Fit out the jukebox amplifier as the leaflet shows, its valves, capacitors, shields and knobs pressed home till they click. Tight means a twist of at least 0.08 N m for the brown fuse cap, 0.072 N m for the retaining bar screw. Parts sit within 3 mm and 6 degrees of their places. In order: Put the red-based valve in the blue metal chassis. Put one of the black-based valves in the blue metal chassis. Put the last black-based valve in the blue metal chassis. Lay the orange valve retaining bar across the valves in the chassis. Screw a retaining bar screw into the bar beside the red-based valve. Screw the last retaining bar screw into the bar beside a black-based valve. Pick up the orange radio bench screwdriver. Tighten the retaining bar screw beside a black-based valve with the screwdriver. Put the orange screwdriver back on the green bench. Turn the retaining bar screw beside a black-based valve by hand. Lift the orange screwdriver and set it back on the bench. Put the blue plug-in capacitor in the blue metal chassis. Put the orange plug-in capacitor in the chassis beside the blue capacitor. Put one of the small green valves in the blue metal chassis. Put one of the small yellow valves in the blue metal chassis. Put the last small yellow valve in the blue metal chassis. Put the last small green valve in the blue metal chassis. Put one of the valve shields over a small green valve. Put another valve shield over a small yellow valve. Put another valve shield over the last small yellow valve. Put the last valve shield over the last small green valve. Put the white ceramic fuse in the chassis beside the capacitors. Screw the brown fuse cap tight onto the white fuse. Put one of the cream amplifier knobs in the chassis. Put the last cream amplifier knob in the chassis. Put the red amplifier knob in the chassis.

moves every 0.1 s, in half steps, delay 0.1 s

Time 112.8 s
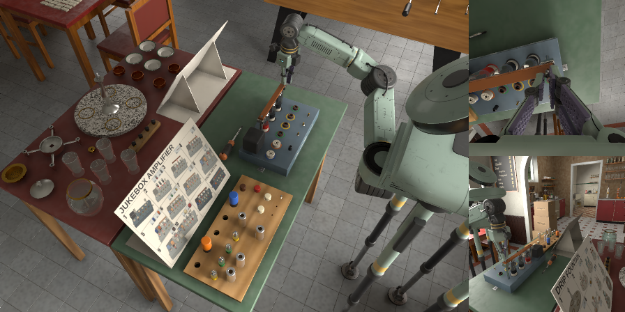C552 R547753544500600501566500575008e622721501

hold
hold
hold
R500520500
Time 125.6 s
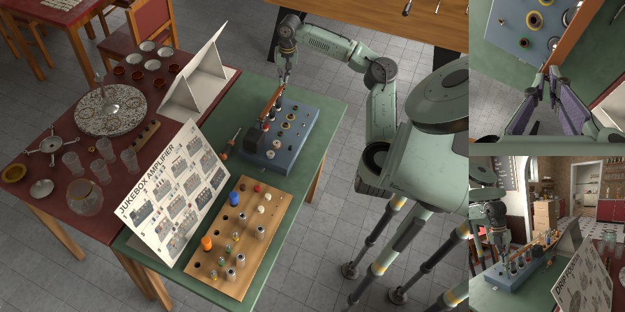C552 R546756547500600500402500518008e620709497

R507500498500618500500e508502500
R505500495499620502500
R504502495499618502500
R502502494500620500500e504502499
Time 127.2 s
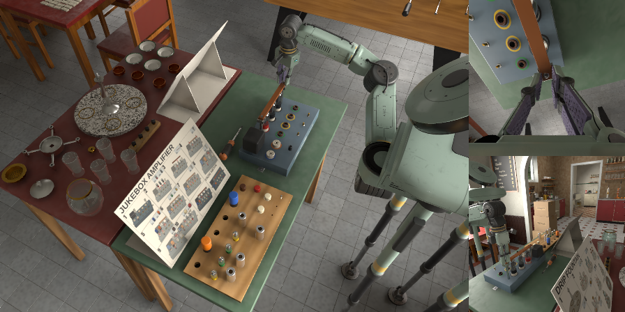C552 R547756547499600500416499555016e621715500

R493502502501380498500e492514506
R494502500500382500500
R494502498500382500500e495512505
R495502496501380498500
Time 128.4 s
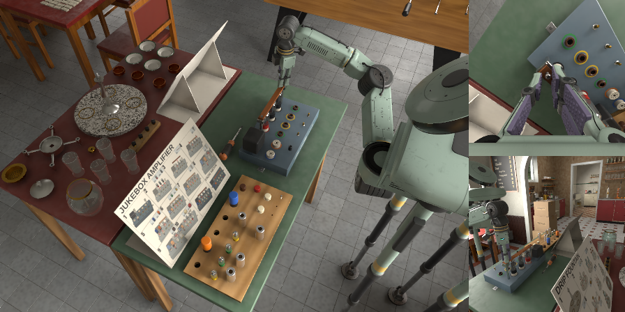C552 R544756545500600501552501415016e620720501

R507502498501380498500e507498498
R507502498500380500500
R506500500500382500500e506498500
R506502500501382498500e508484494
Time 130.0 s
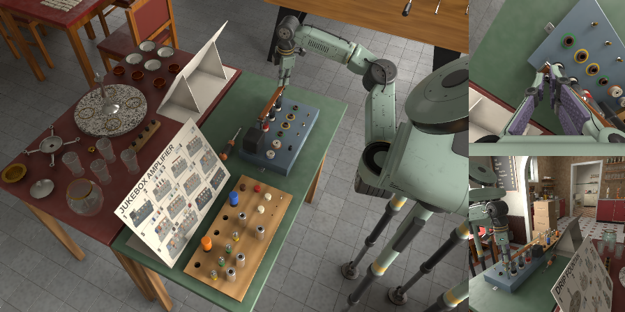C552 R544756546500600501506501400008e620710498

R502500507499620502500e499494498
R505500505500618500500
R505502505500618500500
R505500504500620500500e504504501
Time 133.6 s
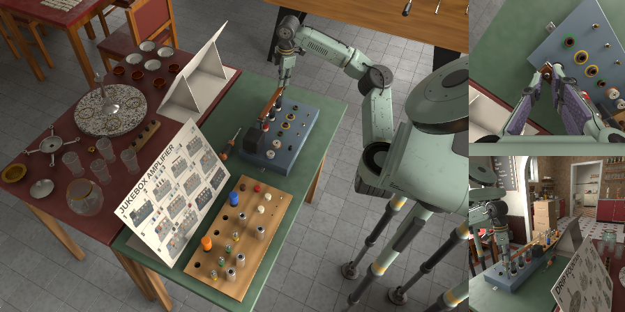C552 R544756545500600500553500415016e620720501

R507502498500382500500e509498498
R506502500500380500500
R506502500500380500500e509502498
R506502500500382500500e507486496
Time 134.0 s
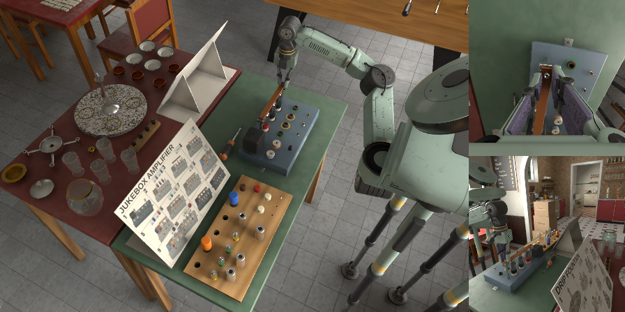C552 R546756544500600500599500489016e621720501

R506502500501400498491
R500502500502482499500e501494498
R496502501500570500500
R494502500499612502500e499486496
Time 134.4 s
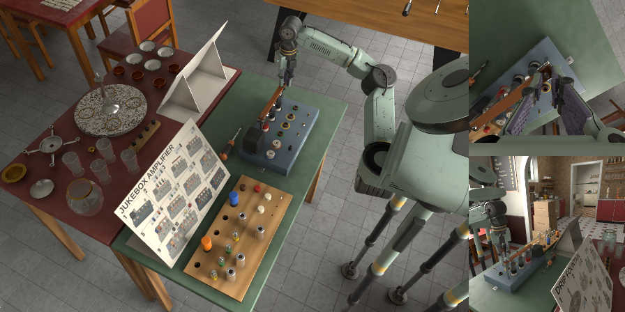C552 R546756544500600501596500527009e622718501

R493500502500620500500
R495500503500620500500e495480495
R495500505502618501497
R496500505502618501500e496480493
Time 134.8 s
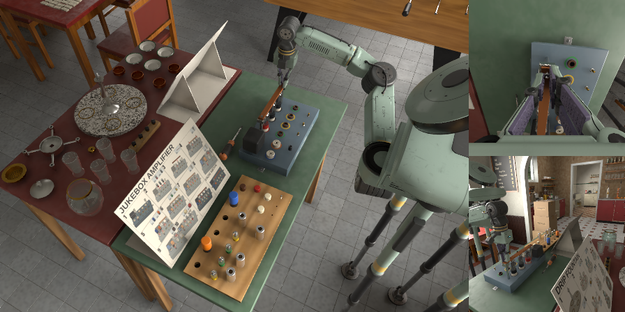C552 R545756544500600500581500441008e621715500

R496500507500618500500e494476492
R498500508500620500500e496478493
R500500508502620501500e498478493
R500500506502620501500e498480491
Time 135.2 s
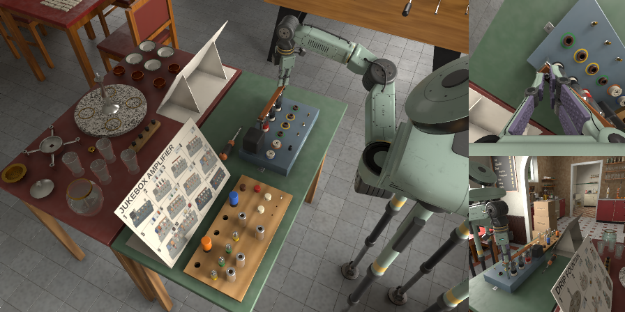C552 R544756545500600500504500400008e620710498

R502500507500618500500e498498499
R505500505500618500500
R505500505502618501500
R505500504502618501500e506502500
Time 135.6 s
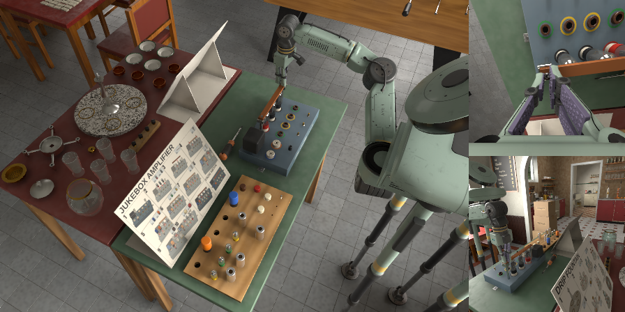C552 R545756547500600500425500434008e619709498

R505500504502622501500
R506500502500622500500
R506500500502620501500e508502500
R507500498502618501500
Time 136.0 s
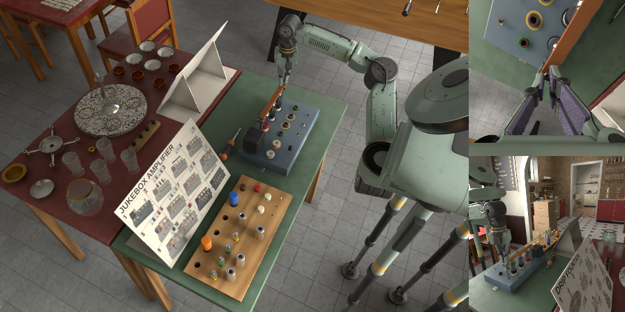C552 R546756547500600500402500518008e620710498

R505500497500620500500e508504500
R505500497500620500500
R504500495500618500500
R502502494502618501500
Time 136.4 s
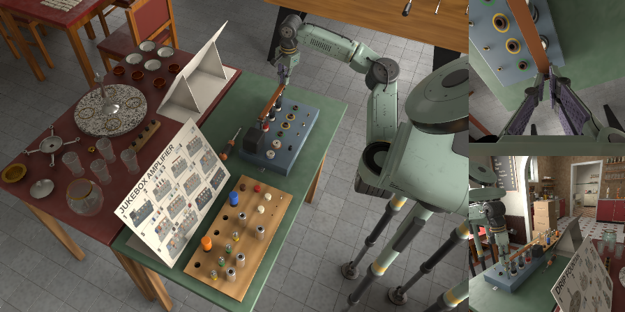C552 R547756546500600500453500588008e622709497

R502502494502610501500e507496498
R501502498500570500500
R500502500500526500500
hold
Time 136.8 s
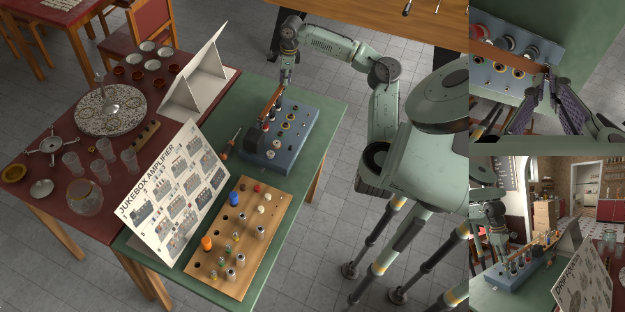C552 R547756545500600500515500599008e622708497

hold
R499502504500452500508
R500502506500404500500
R498502506502386501500e500520508
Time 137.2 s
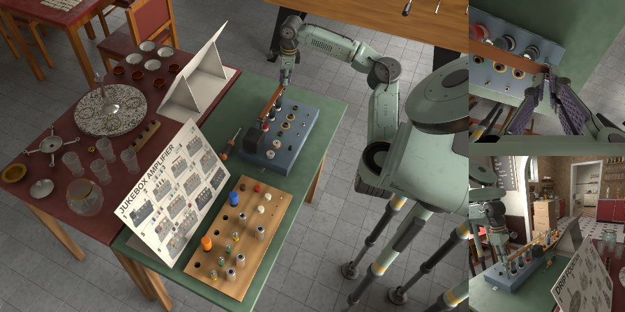C552 R547756546500600500491500600010e622711498

R498502506502386499500
R496502505501384498500e493518509
R496502505501386498500
R495502505500384500500e494518507
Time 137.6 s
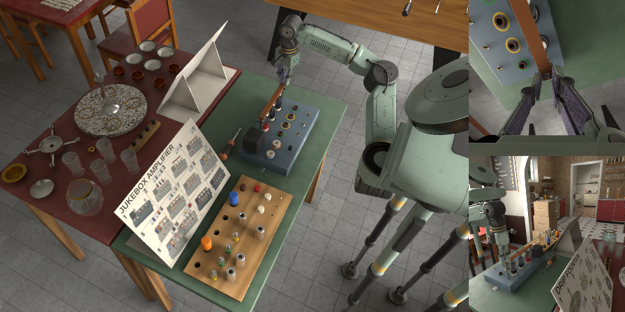C552 R547756547500600500419500558016e621715500

R493502502500382500500
R494502500501382498500e492514506
R494502500502386499500
R495502496502386499500e496514505
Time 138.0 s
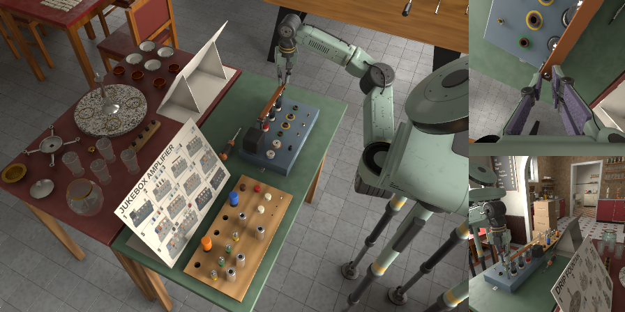C552 R545756547500600500403500475016e619719501

R495502496500384500500e497510503
R497504497500388500500
R497502495501386498500e500498500
R498502493501384498500e504486495
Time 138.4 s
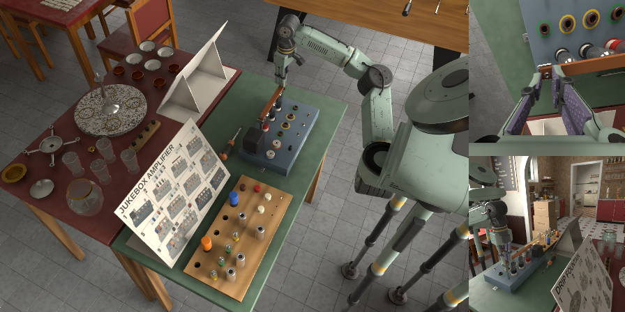C552 R544756546499600501456500410016e619720502

R500502494501384498500
R502502494500386500500e506510502
R502502494500384500500
R505502495501384498500e509490496
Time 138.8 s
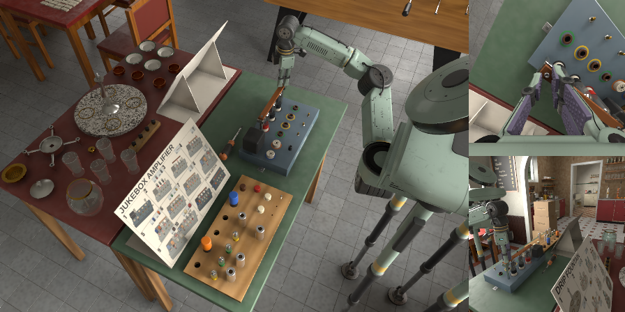C552 R544756545500600500541500409016e620721502

R505502497501384498500e510486494
R507502498500386500500
R504502499500400500491e506510502
R502502501500480500500
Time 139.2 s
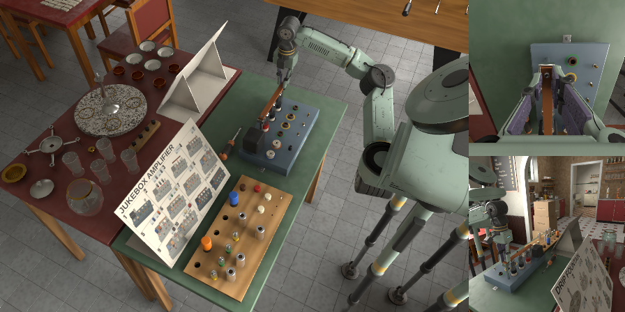C552 R545756544499600500596501471016e621720501

R497502503500570500500e496490499
R495502505500606500500
R495502505500616500500e495482495
R496502505500616500500
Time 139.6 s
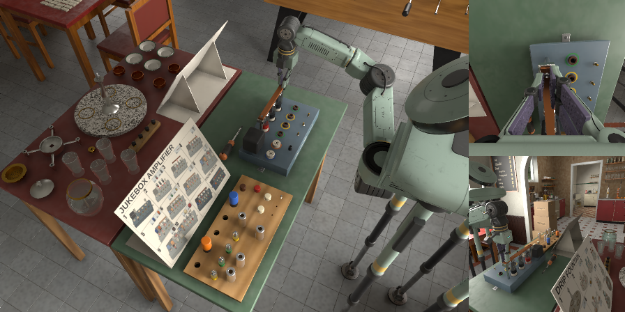C552 R545756544500600500572500431008e620718501

R498502506500616500497e497484495
R498502508502618501500
R500502506502616501500e500482494
R500502506500616500500
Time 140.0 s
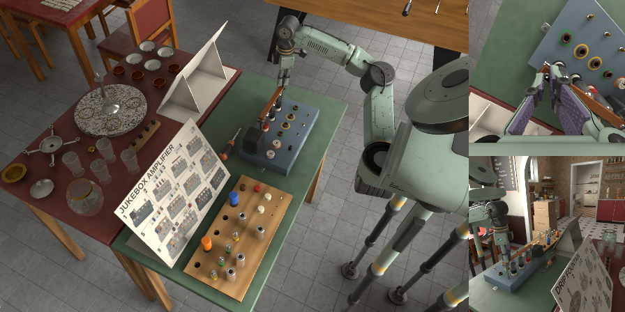C552 R544756546500600500492500400008e620715500

R502502507500612500500e502480492
R505502505502614501500
R505502505502614501500e505480491
R505502504502614501500
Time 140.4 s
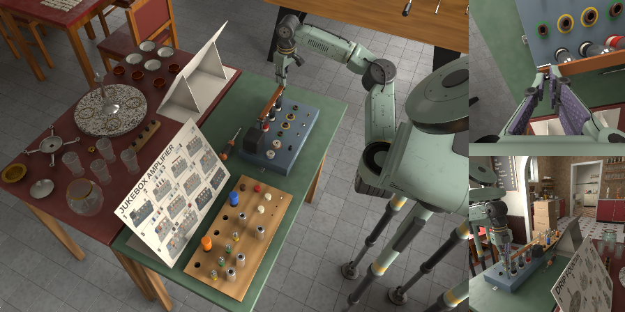C552 R545756547500600500419500441008e620711498

R505502504502614501500
R506502502500614500500e506500500
R506502500502614501500
R506502500502616501500e509500498
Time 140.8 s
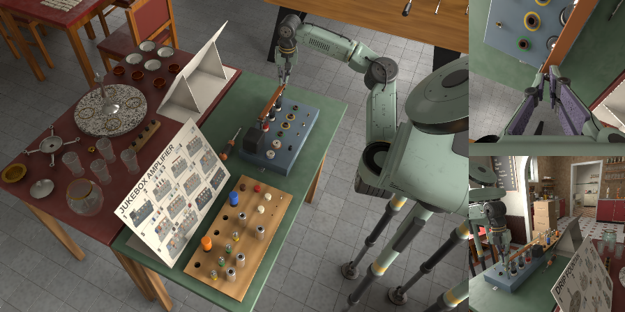C552 R546756547500600500403500522008e621709497

R505502497500616500500
R505502497500616500500
R504502495500618500500e508506500
R504502495502618501500
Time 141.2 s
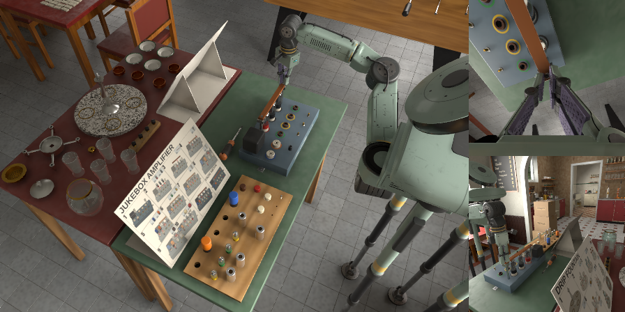C552 R547756546500600500454500589008e622709497

R501502496502608501500
R501502498500566500500
R500502500500522500500
hold
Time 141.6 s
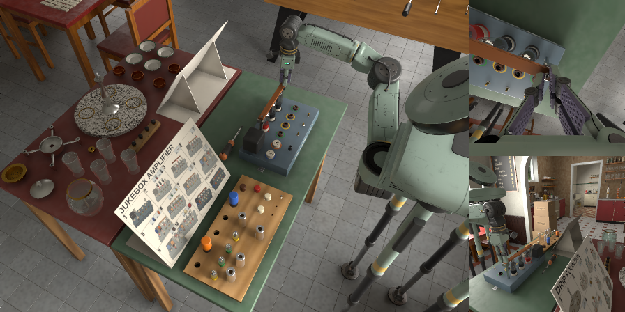C552 R547756545500600500515500599008e622708496

hold
R500500500500500500510
hold
hold
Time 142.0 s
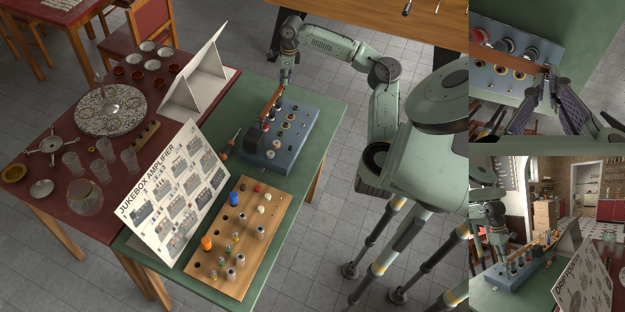C552 R547756545500600500516500599010e622708496

R500500500
R501500498
hold
hold
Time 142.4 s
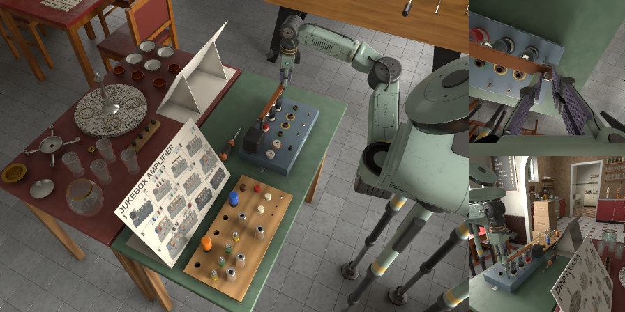C552 R547756545500600500516500599018e622708496

hold
R489484488500494500500
R476472476501486498500e483480495
R454474456501474498500e472480496
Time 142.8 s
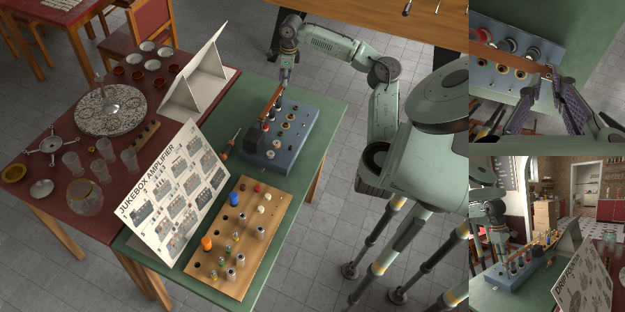C552 R545752543500600500511499599018e621706496

R435486438501462498532e462490502
R419496425501452496500e451496503
R415500420501446496500e443498504
R410500414501442496500e435500502
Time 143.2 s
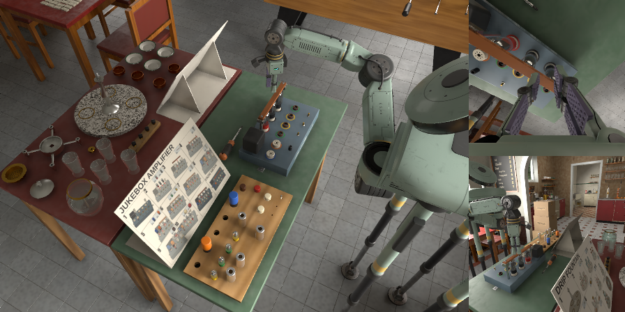C552 R528751527502600502476499597031e611705496

R411502417501444496500e431502501
R410514416501444496500e427508500
R410532414501442496500e423514499
R410562416501442496500e425530501
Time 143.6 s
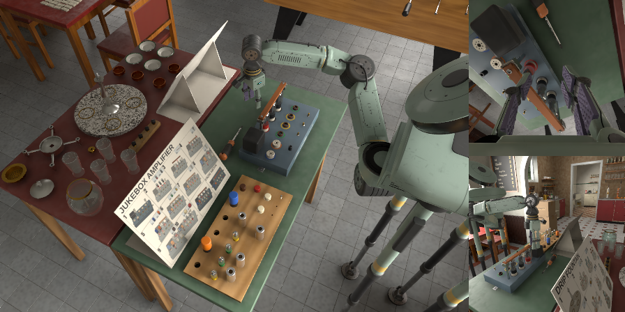C552 R509754509505600504437500578050e595706496

R413584419502444499500e427540502
R419592425502450499500e429544501
R431582435502458501500e437542496
R452558455502470501500e455530496
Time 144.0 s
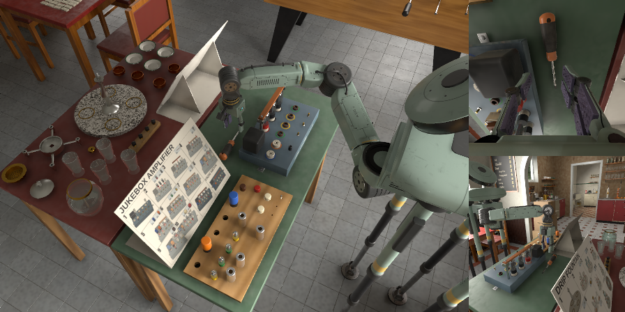C552 R491772492504600508413500549050e578715496

R474534476500482500500e476518497
R488516490
hold
hold
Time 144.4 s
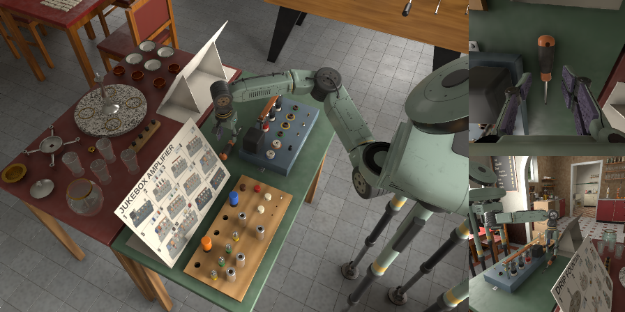C552 R487777489504600508409500541050e574718495

hold
hold
R502524499
R503550497
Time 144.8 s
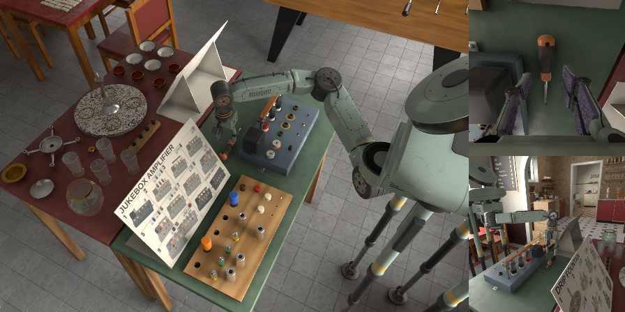C552 R488779489504600508409500541050e575719496

R502564499
R502566501e502528509
R500552500e501518504
R500532500499500502469
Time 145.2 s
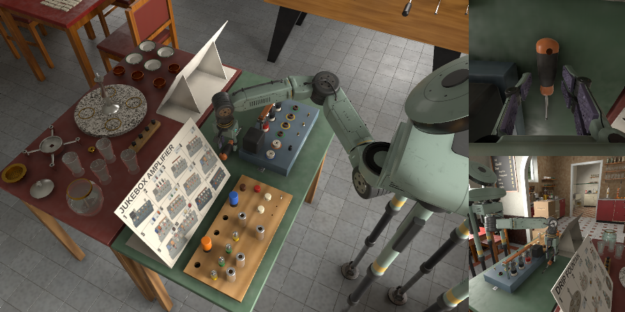C552 R488792489504600508409500542050e575724498

R500516500
R500506500
hold
hold
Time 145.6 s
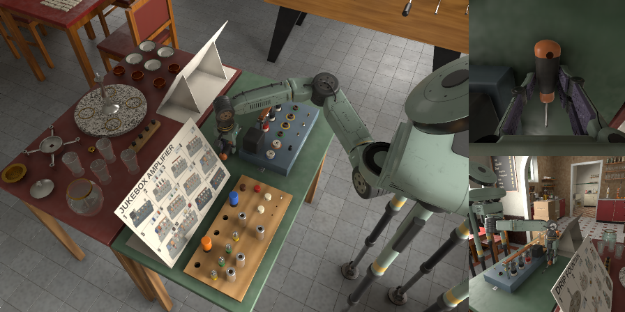C552 R488794489503600508409499542033e575726498

hold
hold
hold
R500480500
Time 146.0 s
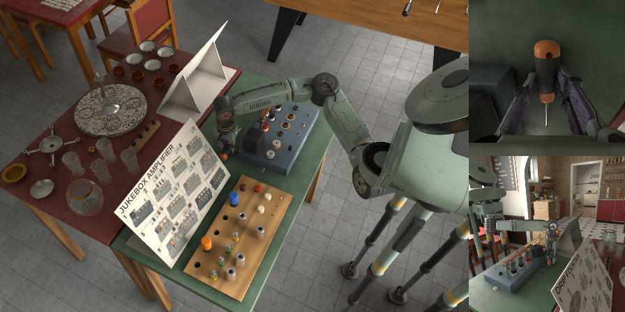C552 R488794489503600508409499542032e575726498

R500456500
R502426501
R502404501e501452488
R503390503498502499500e504446485
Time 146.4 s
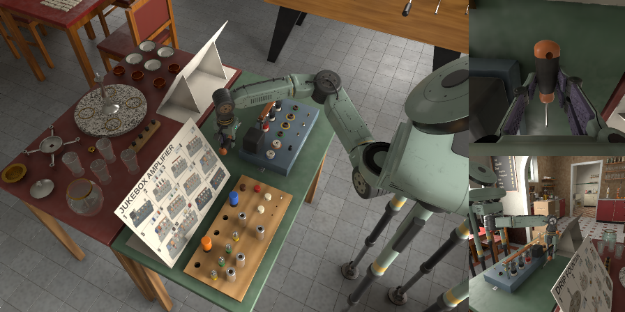C552 R488780489503600508409499542032e576719496

R510390509496504501500e512456489
R530390527483508508500e545470504
R553390546466512515500e576486518
R576390568454518524500e604506528
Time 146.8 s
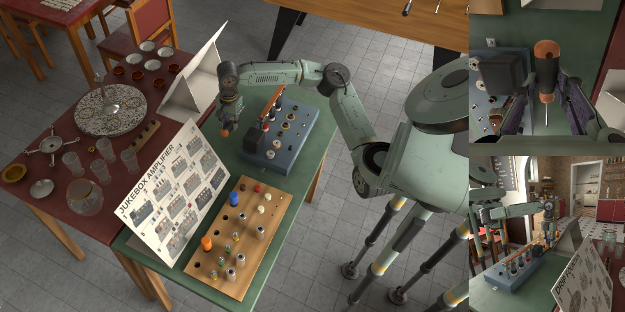C552 R494755494496600495412499547032e585712497

R591392582445522532500e614524530
R598390588442524537500e611536525
R599392591441526539500e597540517
R600408593444526542500e588548513
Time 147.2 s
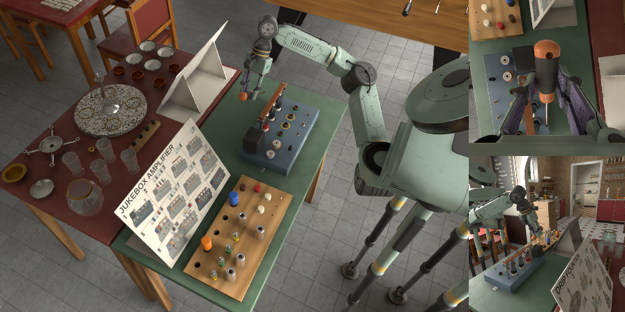C552 R515731512466585459422499562032e609718502

R599430591448524545500e578560512
R598458592449524548500e577578507
R598482592450524550500e572592504
R590496586457524550500e563596499
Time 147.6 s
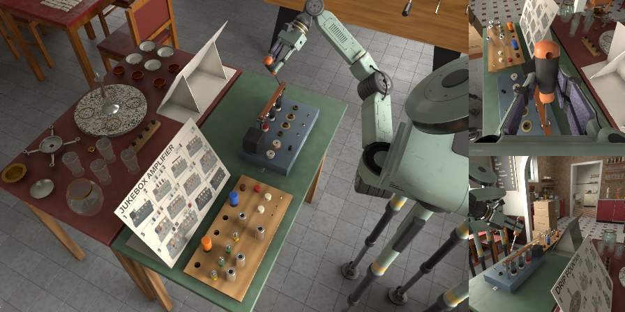C552 R536720532433547443435499576032e626734503

R580500577462522547500e552586494
R556504553474516534500
R532508532484510520500e509550496
R515506515493504510500e498530499
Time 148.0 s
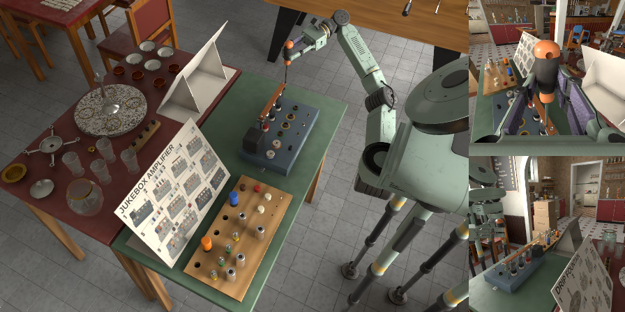C552 R549721544417515446445500584032e633749502

Re496510501
hold
hold
hold
hold
